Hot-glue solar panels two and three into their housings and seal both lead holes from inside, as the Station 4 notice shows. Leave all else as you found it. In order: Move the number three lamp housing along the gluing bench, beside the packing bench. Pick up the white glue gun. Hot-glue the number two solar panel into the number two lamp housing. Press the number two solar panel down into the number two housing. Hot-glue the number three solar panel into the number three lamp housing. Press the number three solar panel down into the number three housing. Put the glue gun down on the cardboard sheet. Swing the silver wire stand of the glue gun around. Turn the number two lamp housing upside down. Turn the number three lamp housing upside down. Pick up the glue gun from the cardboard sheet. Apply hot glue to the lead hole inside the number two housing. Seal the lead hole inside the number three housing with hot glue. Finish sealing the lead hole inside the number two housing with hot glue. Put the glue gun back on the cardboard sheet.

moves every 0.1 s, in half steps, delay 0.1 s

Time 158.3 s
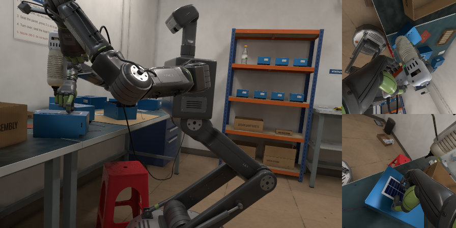C507 R400538506500600500522500403024t517521607i516577610m506544574r490540566l478539560e422506595 L417476474488498599495400497050t515486625i521420626m504421626r487421622l473411609e477503418

R498414528i501495497
R493430562i501495498
R488456592e510482568 L502496502
R486474610
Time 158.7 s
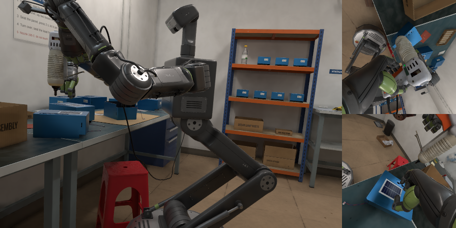C507 R400523512500600500522500403021t516522606i516573608m506544574r490540566l478539560e422499599 L418476474488498599495400498050t515486625i521420626m504421626r487421622l473411609e477503418

R486478612
R486482612
R486482610
R484482611e529494566
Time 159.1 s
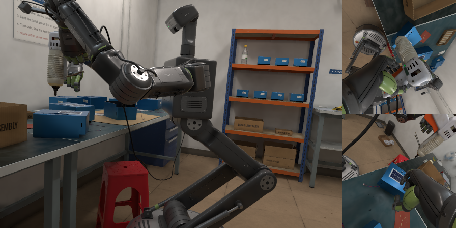C507 R396519536500600500522500402021t516522606i517572608m506544574r490540566l478539560e426499616 L418476474488498599495400498050t515486625i521420626m504421626r487421622l473411609e477503418

R484482611e528490559
R485482607e529490553
R489482600
R491484578
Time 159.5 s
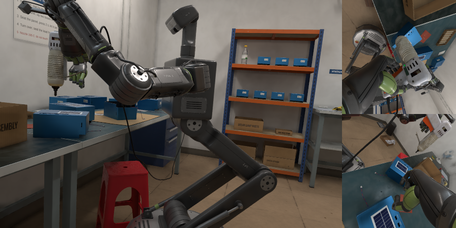C507 R393515559500600500522500402021t516522606i517572608m506544574r490540566l478539560e433497629 L418476474488498599495400498050t515486625i521420626m504421626r487421622l473411609e477503418

R494492554
R496494526
R500496508
hold
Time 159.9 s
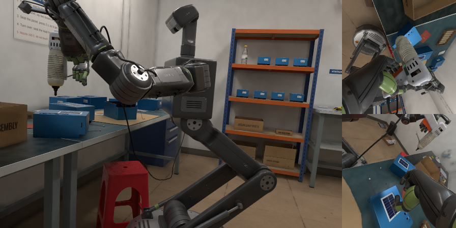C507 R391513572500600499522499402021t516522606i517572608m506544574r490540566l478539560e436497634 L418476474488498599495400498050t515486625i521420626m504421626r487421622l473411609e477503418

hold
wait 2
R503498497
hold
hold
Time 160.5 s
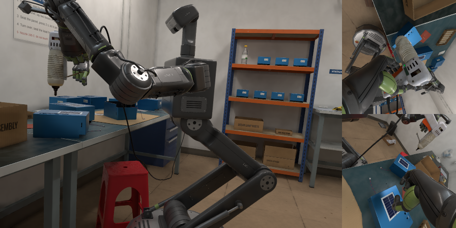C507 R391513572500600500522500402021t516522606i517572608m506544574r490540566l478539560e436496634 L418476474488498599495400498050t515486625i521420626m504421626r487421622l473411609e477503418

hold
B497499496
B488497483
R504498501 B476494465
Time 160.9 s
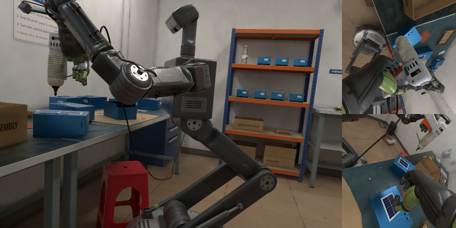C507 R391513572500600500522500402021t516522606i517572608m506544574r490540566l478539560e437496635 L417476475489498599495400498050t515486625i521420626m504421626r487421622l473411609e477503418

B464492449
B456491439
B454490436
B457490439
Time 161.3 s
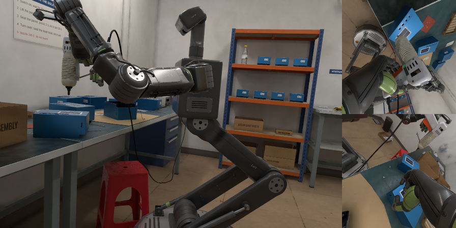C507 R411513595500600500509500400021t516522606i517572608m506544574r490540566l478539560e464496651 L423476495502498600495400499050t515486625i521420626m504421626r487421622l473411609e474503431

B463492447
B473495462
B486497479
B497496491
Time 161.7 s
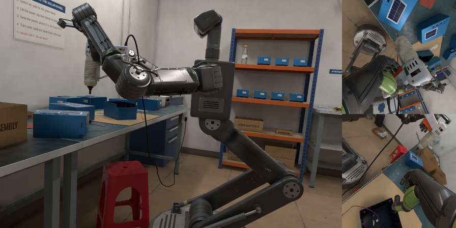C507 R437513619500600499492499400021t516522606i517572608m506544574r490540566l478539560e497497665 L434476518518499598495400500050t515486625i521420626m504421626r487421622l473411609e473503447

B501490487
B500480473
B498469457
B497460445
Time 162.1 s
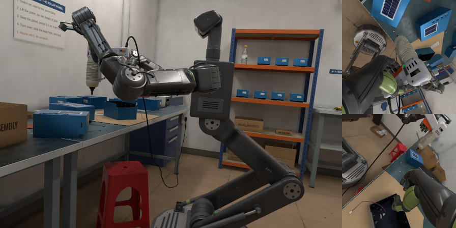C507 R440513626501600500488501401021t516522606i517572608m506544574r490540566l478539560e504497671 L432477526522498597494400499050t515486625i521420626m504421626r487421622l473411609e469503454

B496453437
B495448430
B494446427
B494447426
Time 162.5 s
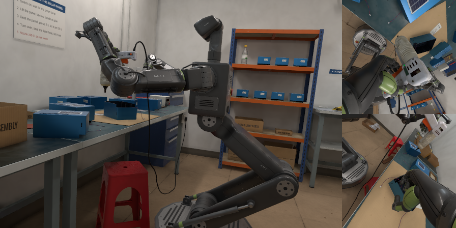C507 R462513666500600500470500405021t516522606i517572608m506544574r490540566l478539560e532497697 L435476569540498592495400501050t515486625i521420626m504421626r487421622l473411609e458502490

B495449428
B495452432
B496457441
B497464452
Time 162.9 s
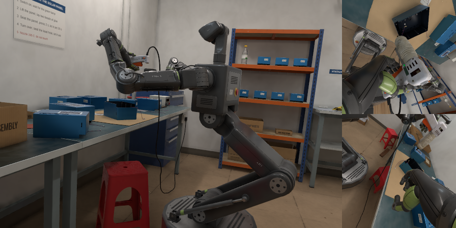C507 R495513704500600500450500413021t516522606i517572608m506544574r490540566l478539560e570497720 L448476615559498581495400502050t515486625i521420626m504421626r487421622l473411609e453503533

B498474464
B499484478
B500494491
hold
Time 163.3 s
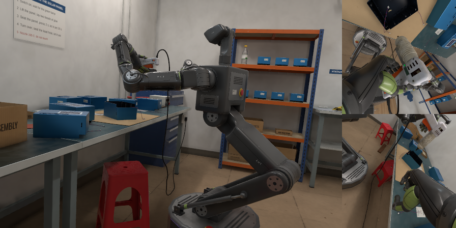C507 R516514722500600499440499420021t516522606i517572608m506544574r490540566l478539560e592497728 L460476639568499574495400502050t515486625i521420626m504421626r487421622l473411609e455503556

hold
hold
hold
hold
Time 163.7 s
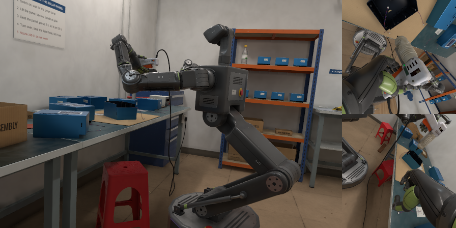C507 R515513721500600500440500420021t516522606i517572608m506544574r490540566l478539560e592497728 L459476638568498574495400502050t515486625i521420626m504421626r487421622l473411609e455503557

Lt498490499m501506499l500498499
hold
hold
hold
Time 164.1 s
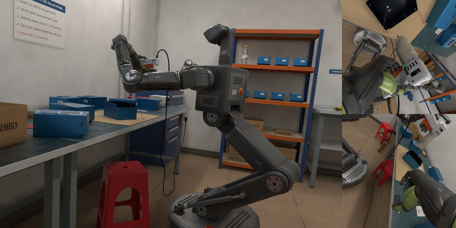C507 R516513722500600500440500420021t516522606i517572608m506544574r490540566l478539560e592497728 L459476638568498574495400502051t515486625i521420626m504421626r487421622l473412610e455503557

R506496498500506500500 Lt499488498m500507498l499497499
R510496500500512500500 Lt499487498i499508499
R513496500500514500500
R510496500500512500500 L501498502
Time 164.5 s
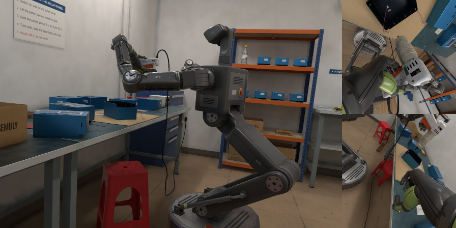C507 R516513722500600500437500422021t516522606i517572608m506544574r490540566l478539560e594497728 L459476638568498573495400502050t515486624i521420625m504421626r487421622l473413610e455503557

L497502520i500509499m501508498
R502498499501502502500 L494508542500500503500
R502498499 L491516567498502504500
L488520584498502504500
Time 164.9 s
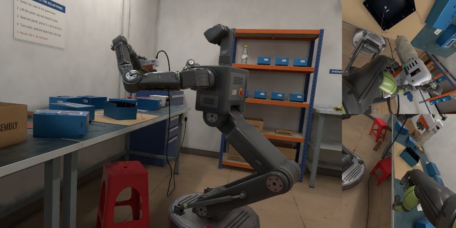C507 R517513722500600500433500426021t516522606i517572608m506544574r490540566l478539560e597497729 L458477643568499573496400503050t515486624i521420625m504421626r487421622l473413610e454502560

L487522592498502504500
L486520594499502506500
L484522592499500506500
L486522591499500506500
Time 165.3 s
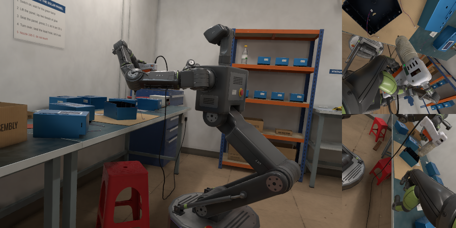C507 R518513722500600500433500426021t516522606i517572608m506544574r490540566l478539560e597497729 L455482662570502572499400504050t515486624i521420625m505421626r487421622l473412610e455499576

L488526587496502508500
L493534580492504513500
L509550556487510525500
L523562527482516536500
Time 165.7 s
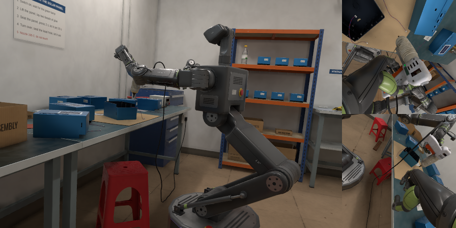C507 R518513722500600500433500426021t516522606i517572608m506544574r490540566l478539560e597497729 L452489681571509570505400508050t515486624i521420625m505421625r487421622l473412610e461492594

L531568511479520541500
L535570506477520543500
R500498497 L534570505479520541500e507502512
L530570503479520541500e504490509
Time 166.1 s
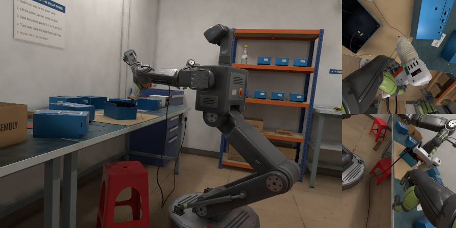C507 R518513722500600500433500426021t516522606i517572608m506544574r490540566l478539560e597497729 L458506686573539556534408520050t515486624i521420625m505421625r487421622l473412610e464492600

L527570499477520543500
L526568495477520543500
L526568495476520541500
L524566495477520540500
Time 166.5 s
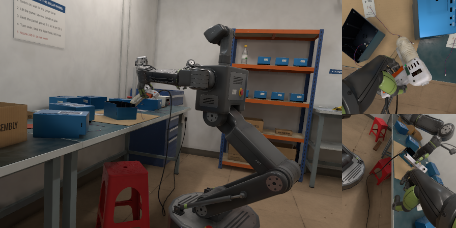C507 R518513722500600500433500426021t516522606i517572608m506544574r490540566l478539560e597497729 L464523686563569536564428527050t515486624i521420625m505421625r487421622l473412609e465492603

L520560493479520541500
L516554488477520543500
L513548488477520543500
L512548486479520541500e518500527
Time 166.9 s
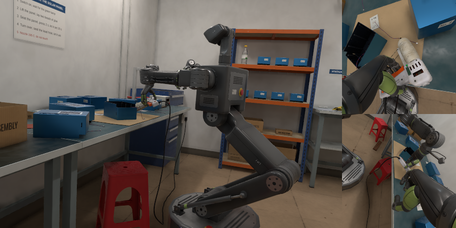C507 R518513722500600500433500426021t516522606i517572608m506544574r490540566l478539560e597497729 L467538684542590514586456526050t515486624i521421625m505421625r487421622l473411609e468494607

L509544486477520540500e519500525
L505540484479520539500i500507500m499507499e518502527
L504532485483516530500e516504521
L500520487487510522500
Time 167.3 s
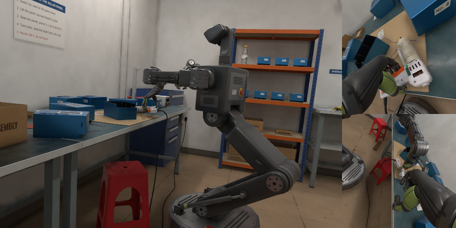C507 R518513722500600500433500426021t516522606i517572608m506544574r490540566l478539560e597497729 L468549680514599494598487516051t514487624i521421625m505421625r487421622l473411609e472494612

L498508491494504512500
L502502496498502504500
L500498497
Lt501485498i500506499
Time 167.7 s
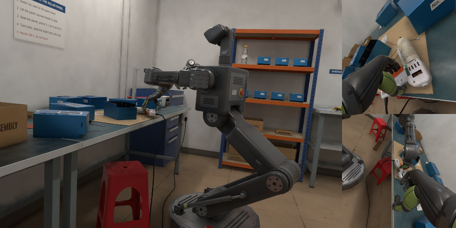C507 R518513722500600500433500426021t516522606i517572608m506544574r490540566l478539560e597497729 L467552679503599488599499512051t514487624i521421626m504421626r487421622l473411609e473495614

hold
hold
hold
L499498496
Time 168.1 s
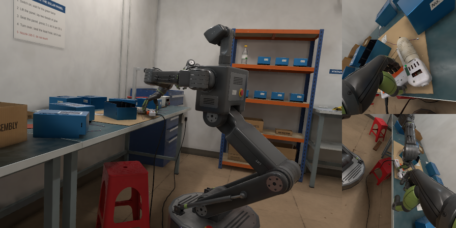C507 R518513722500600500433500426021t516522606i517572608m506544574r490540566l478539560e597497729 L467552679503599487599499512051t514487624i521421626m504421626r487421622l473411609e473495614

hold
L499496496
hold
hold
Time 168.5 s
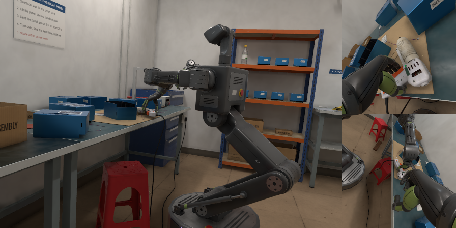C507 R518513722500600500433500426021t516522606i517572608m506544574r490540566l478539560e597497729 L467552679503599488599499512051t514487624i521421626m504421626r487421622l473411609e473495613

L500498497
L500502497
L500506497
L502506499
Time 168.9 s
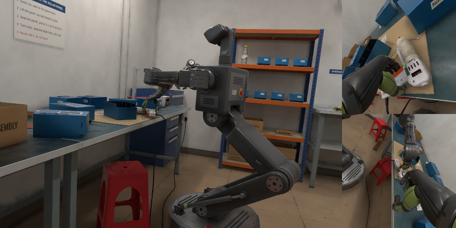C507 R518513722500600500433500426021t516522606i517572608m506544574r490540566l478539560e597497729 L467552678503599488599499512051t514487624i521421626m504421626r487421622l473411609e473495613

L502506499
L502506499
L500496497
hold
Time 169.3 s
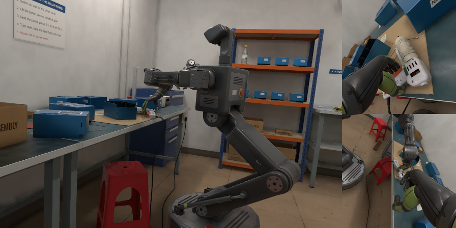C507 R518513722500600500433500426021t516522606i517572608m506544574r490540566l478539560e597497729 L467554679503599488599499512051t514487624i521421625m503422626r487421622l473411609e473496614

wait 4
Lt501489499i500505500m501505499l500499500
Lt500496500i500502500m500502500r500501500
Lt500501500i500499500m500499500r500499500
Lt500503500i500497500m500497500r500496500l500497499
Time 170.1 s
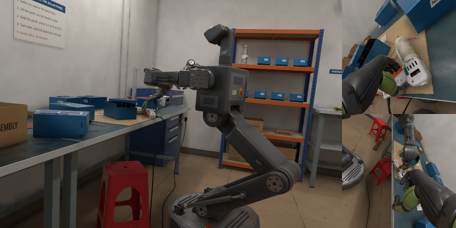C507 R518513722500600500433500426021t516522606i517572608m506544574r490540566l478539560e597497729 L467553678503599487599499512052t515488624i521421626m504421626r487421622l472411609e473496613

Lt500505500i500495500m500495500r500494500l500496498
Lt500512500i500488500m500487500r500487500l500491496
Lt500509500i500490500m500489499l500494498
Lt500505500l499497499
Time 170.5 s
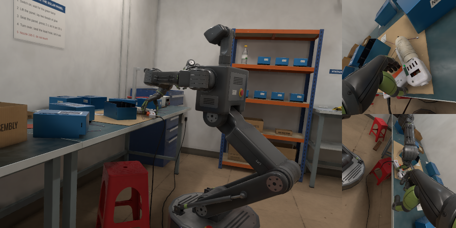C507 R518513722500600500433500426021t516522606i517572608m506544574r490540566l478539560e597497729 L467553678503599487599499512069t515496625i521412626m504412626r487412622l473407608e473496613

Ll500501501
Ll500503501
L500494497
L500476497m500501500
L499450498
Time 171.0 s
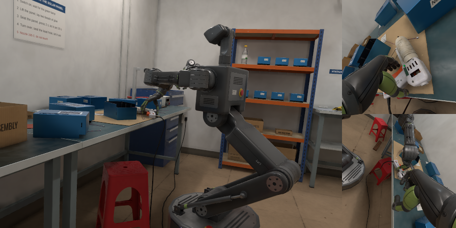C507 R518513722500600500433500426021t516522606i517572608m506544574r490540566l478539560e597497729 L467553678503599487599499512075t515498624i521408626m504408625r487407622l472407608e473496613

L499424498500502500500e502448499
L495414496500506500500e501434494
L484430492503522500500e485448474
R498498497 L472456489504538499500e469468453
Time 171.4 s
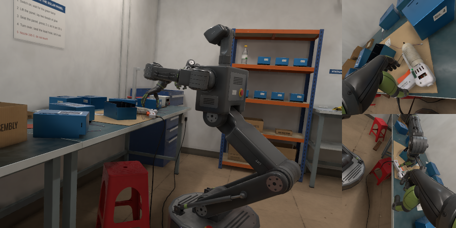C507 R518513722500600500433500426021t516522606i517572608m506544574r490540566l478539560e597497729 L467539678503599487600499510075t515498624i521408626m504408625r487407622l472407607e473486612

R482502499497498502500 L463476488505548496500e462480441
R463510501492496506500 L463486488505550496500e463492438
R438518504487494510500 L466490488506548498500e464508439
R415522507484494512500 L467488490506548498500e467516440
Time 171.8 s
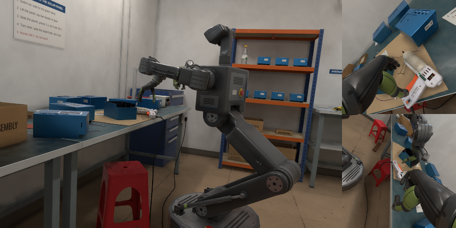C507 R514514722498600497434496425021t516522606i517572608m506544574r490540566l478539560e593498728 L460533677501600490597497478075t515498624i521408626m504408625r487407622l472407607e465481601

R402526507482492516500 L464490489506548498500
R400528508482492516500 L463490488506548498500
R406524508482492516500 L466488488504546499500
R412522506484492515500 L470490487504544499500
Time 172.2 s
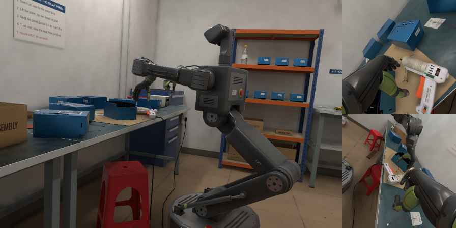C507 R494520724488598483439480423021t516522606i517572608m506544574r490540566l478539560e576501725 L452531675500600494583497445075t515498624i521408626m504408625r487407622l472407607e459484588

R428518504488494511500 L468492487506544498500
R445514504492496509500 L465490487506544498500
R470506503495498506500 L469490489504540499500
L477492493504532499500
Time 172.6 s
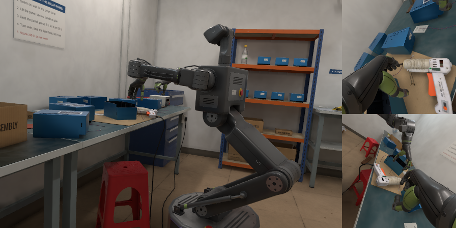C507 R478525725481594472446467423021t516522606i517572608m506544574r490540566l478539560e555498715 L445530673500600498561499421075t515498624i521408626m504408625r487407622l472407607e456487578

L488494494503520500500
R504498499
L502498499
hold
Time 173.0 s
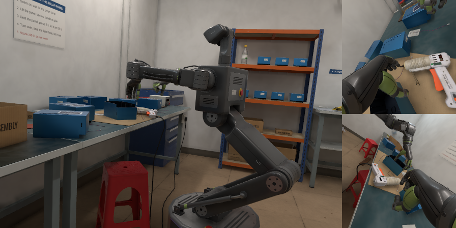C507 R476525725480594472446465423021t516522606i517572608m506544574r490540566l478539560e552497713 L441529672500600500547500412075t515498624i521408626m504408625r487407622l472407607e455489574

hold
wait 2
R505496496
L503498500
hold
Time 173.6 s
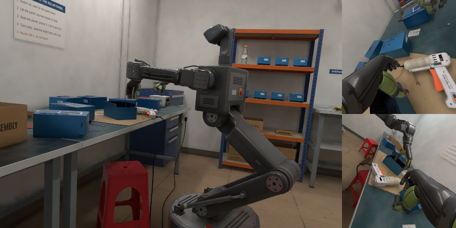C507 R476525725480594472446466423021t516522606i517572608m506544574r490540566l478539560e553497713 L441529672500600500547500412075t515498624i521408626m504408625r487407622l472407607e455489574

L502498499
Le500494497
hold
hold
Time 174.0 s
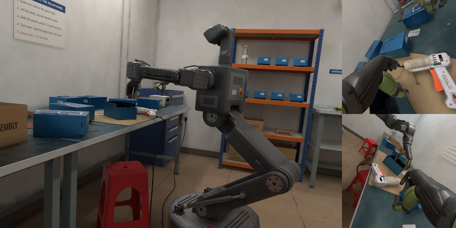C507 R476525725480594472446466423021t516522606i517572608m506544574r490540566l478539560e553497713 L441529672500600500547500412075t515498624i521408626m504408625r487407622l472407607e455488575

Lt501499500i500499500l500502501
Lt522487501i501488497m500494501r500499500
Lt549461492i503471490m500478500r499487498l499497499
Lt556436474i504460480m501459493r498473495l494486493
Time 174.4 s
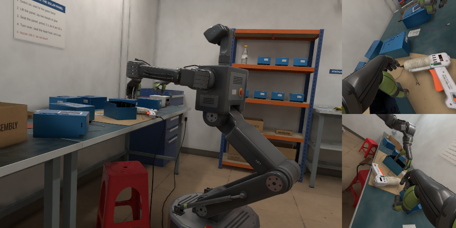C507 R476525725480594472446466423021t516522606i517572608m506544574r490540566l478539560e553497713 L441529672500600500547500412075t519496625i521406625m504407625r487407622l472408608e455488574

Lt532422457i504465479m501453483r496458483l491479487
Lt496432457i503480485m501462478r496463479l490476482
Lt482459473i502491492m500480484r498481487
Lt485483490i501496496m500497497r499491492
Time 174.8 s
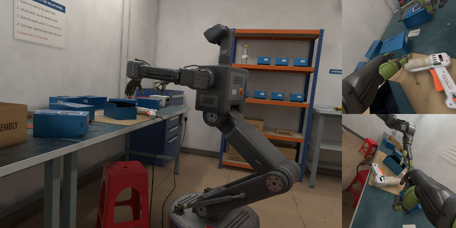C507 R476525725480594472446466423021t516522606i517572608m506544574r490540566l478539560e553497713 L441529672500600500547500412041t574416586i526363604m504356611r484366608l464388596e455488574

Lt494499501i496512511m499514511r499500500
Lt495515510i491544526m499561520r501527515l500511508
Lt487530512i490577525m501595492r504578511l507549515
Lt476541506i495573513m502584462r507596473l515577491
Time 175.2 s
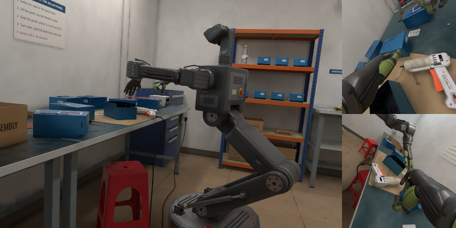C507 R476525725480594472446466423021t516522606i517572608m506544574r490540566l478539560e553497713 L441529672500600500547500412015t557402581i522374613m504371619r483365606l461382591e455488574

Lt469540496i501551499m501546451r506568451l515566464
Lt478528493i501520497r503526458l514532458
Lt487516495i500504499l506505476
Lt493506497i499500500m500501496r500501494
